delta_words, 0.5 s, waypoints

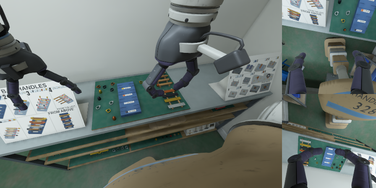R 67 187 169, 0 100 0, -90 0 -44, 29, tips 0 -23 131, 0 22 131. L -277 247 200, 0 100 0, 90 0 44, 126, tips 0 75 146, 0 -74 147. Base. Head -26 49. Camera 1416, 0 75 66, 100 0 0

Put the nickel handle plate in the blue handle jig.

R left 2i500500500 L left 2 tipaway 0 B579573493
